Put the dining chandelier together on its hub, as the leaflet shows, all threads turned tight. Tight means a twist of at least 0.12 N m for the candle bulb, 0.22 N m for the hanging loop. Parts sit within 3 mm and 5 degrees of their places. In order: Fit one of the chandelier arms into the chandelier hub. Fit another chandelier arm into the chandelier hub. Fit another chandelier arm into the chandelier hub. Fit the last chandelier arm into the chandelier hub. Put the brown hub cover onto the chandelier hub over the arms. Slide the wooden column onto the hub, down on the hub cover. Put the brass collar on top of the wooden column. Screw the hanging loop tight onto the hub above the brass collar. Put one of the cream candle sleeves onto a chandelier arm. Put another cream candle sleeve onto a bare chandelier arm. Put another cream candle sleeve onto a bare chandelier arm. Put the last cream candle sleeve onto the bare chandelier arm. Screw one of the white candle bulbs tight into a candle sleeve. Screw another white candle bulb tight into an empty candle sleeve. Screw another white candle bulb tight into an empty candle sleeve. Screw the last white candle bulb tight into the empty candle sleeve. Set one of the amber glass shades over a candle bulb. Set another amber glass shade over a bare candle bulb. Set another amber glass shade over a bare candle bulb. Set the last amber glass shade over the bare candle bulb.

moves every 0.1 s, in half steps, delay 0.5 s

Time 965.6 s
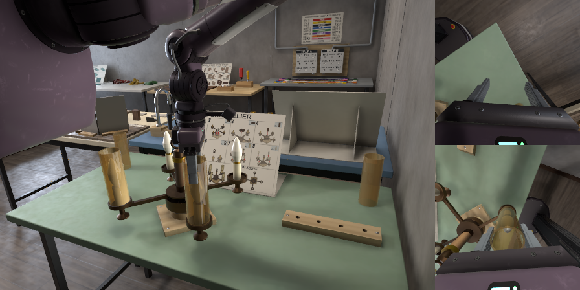C519 R483577409499600501494501400057e538472372 L338575507500600500451500587077e317479441

hold
hold
hold
hold
hold
R499496496
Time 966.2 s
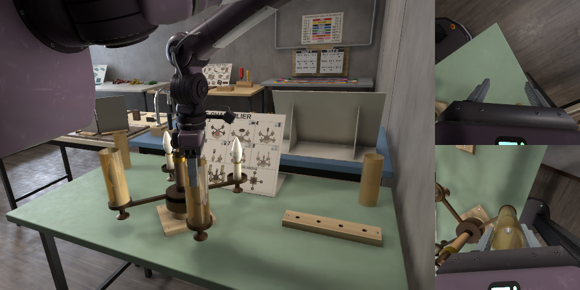C519 R483578409499600501494501400057e538473372 L338575507500600500451500587077e317479441

R501488496
R501480498
R501464498
R501448498
R511434501500504500500e502466475
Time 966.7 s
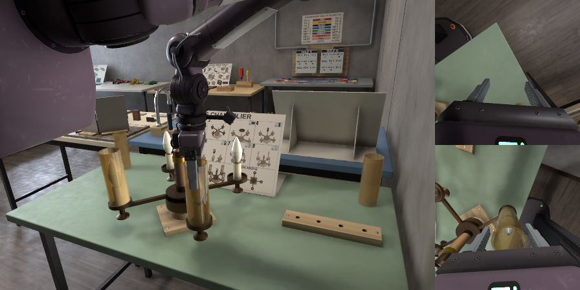C519 R483578409499600501494501400077e538473373 L338575507500600500451500587077e317479441

R525430508500510500500e504466466
R555454522500518500500e509484461
R582484533500528500500
R596502540500534500500
R598510540500536500500
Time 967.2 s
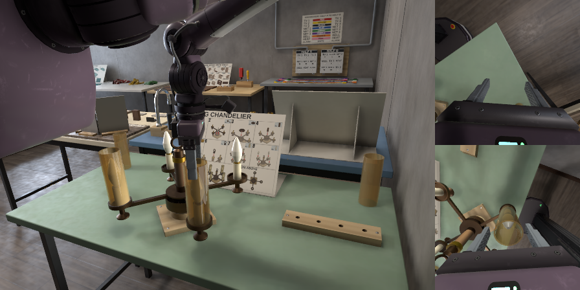C519 R484567410499600501493501400077e539468368 L338576507500600500451500587077e317479441

R596512540500536498500
R594512541500536498500
R594510539500536498500e498504515
R594510539500536500500e496498517
R594510541502536500500
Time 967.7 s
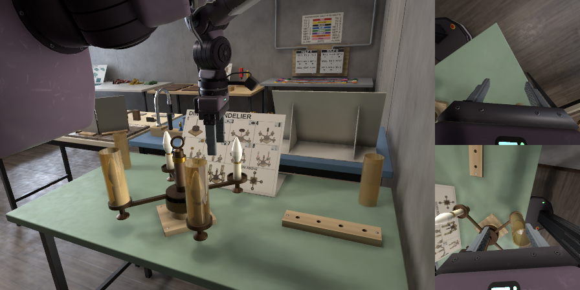C519 R502561418499600501471501404077e542468358 L338575507500600500451500587077e317479441

R596512540500536498500
R594512541500538498500
R593514541501536498500
R590520538502536500500
R585530535500536500500
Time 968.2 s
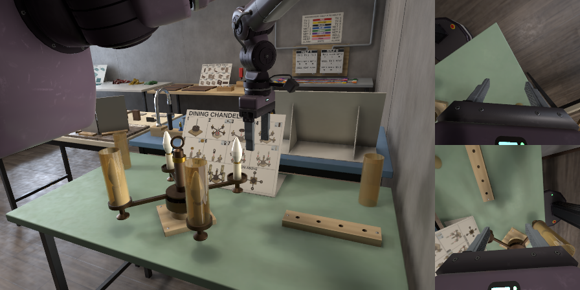C519 R528565430499600501440500420077e541469361 L338575507500600500451500587077e317479441

R571542528500530498500
R550548521501522498500
R527546510501514498500
R511538501500508500500
R503522497500504500500
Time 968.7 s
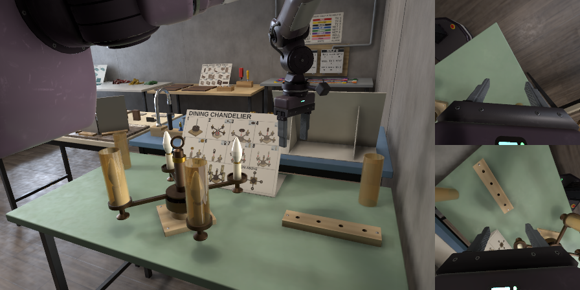C519 R554570441499600500416500445077e538475374 L338575507500600500451500587077e317479441

hold
hold
hold
hold
hold
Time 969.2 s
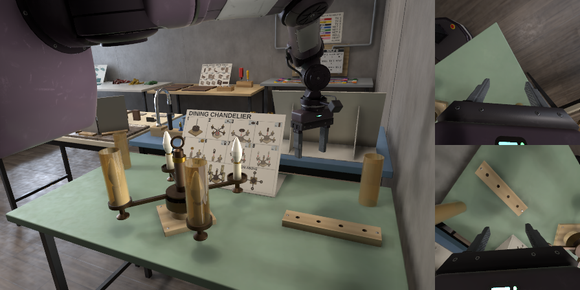C519 R563581446500600500409500459077e534483382 L338575507500600500451500587077e317479441

hold
R497498497
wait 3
B502500499
B508501495
B516503490
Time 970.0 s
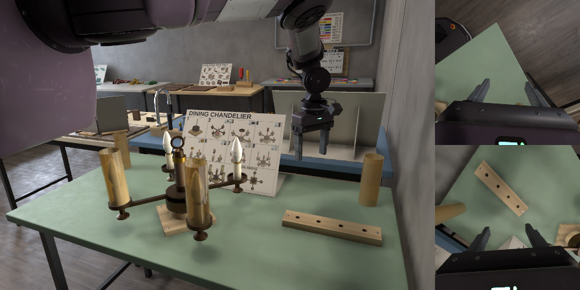C519 R563582446500600500409500459077e534483382 L338575507500600500451500587077e317479441

B524504485
B532505480
B538506477
B541507475
B542507473
B542506473
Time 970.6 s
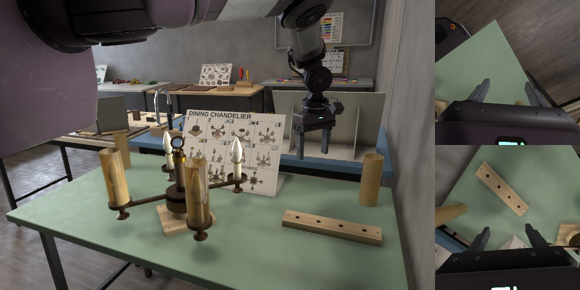C519 R566581446500600500408500461077e536483385 L342575513500600500453500588077e321479450

B541506474
B538506476
B533505479
B527504483
B520503488
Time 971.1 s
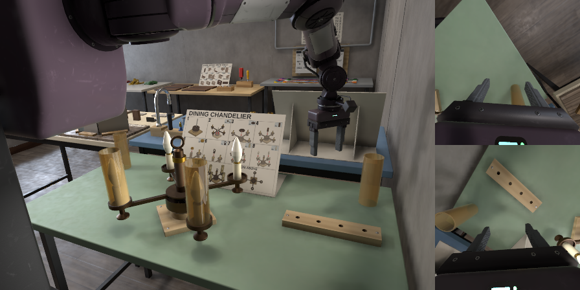C519 R580582454500600500405500470077e545483394 L364576541500600500461500592077e337479480

B511502493
hold
hold
hold
hold
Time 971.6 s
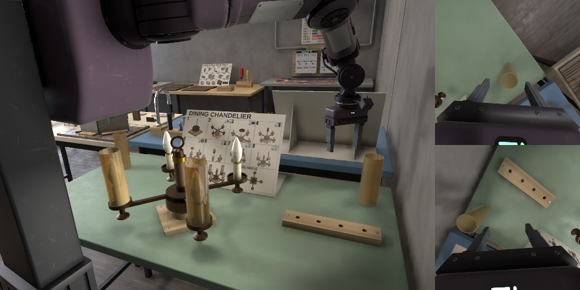C519 R593582458500600500403500478077e553483400 L384576562500600500469500595077e350479501

hold
hold
hold
hold
hold
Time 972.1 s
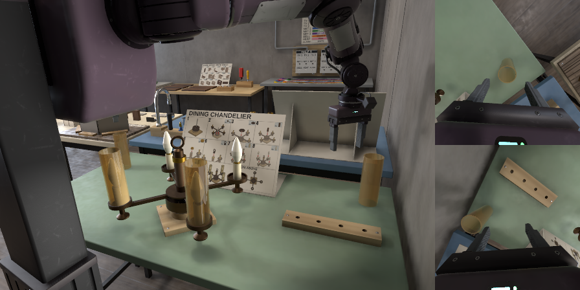C519 R593581457500600500402500479077e553483401 L385575562500600500469500595077e351479502

hold
R510500500506508501500
R522502505511516501500
R528500505517522502500
R531500507523528503500
